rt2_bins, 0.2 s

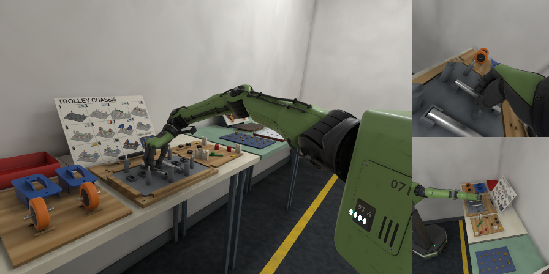R 434 -586 47, 17 15 -97, 76 61 23, 9, tips 14 37 125, 23 61 125, 6 61 126, -10 43 56. Base. Camera 433 216 383, -22 -94 -26, -98 21 6

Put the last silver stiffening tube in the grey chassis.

0 128 128 126 126 129 128 255 128 128 128 128 128 128 128 128 128 128 128 128 128 128 128
